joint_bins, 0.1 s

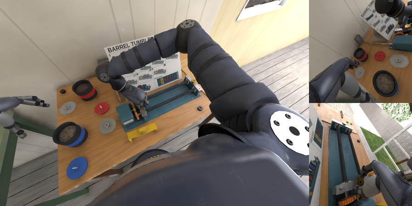R joints 94 13 -108 96 111 -105 -150, 403 -84 923, 0 0 -100, -63 -78 0, 19, tips 15 28 124, 24 60 125, 6 63 126, -10 43 56, -22 42 51. L joints 63 87 -53 129 88 -62 13, 430 301 1040, 0 0 -100, -87 50 0, 96, tips 15 12 123, 21 -106 124, 4 -106 125, -13 -107 122, -28 -104 102. Torso joints 691. Base. Camera 112 -29 1387, 47 -22 -85, -43 -90 0

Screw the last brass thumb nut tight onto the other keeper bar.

126 135 131 123 140 136 152 10 128 128 128 128 128 128 128 128 128 128 128 128 128 128 128 128 127 128 128 128 127 128 255 128 128 128 128 128 128 128 128 128 128 128 128 128 128 128 128 128 128 128
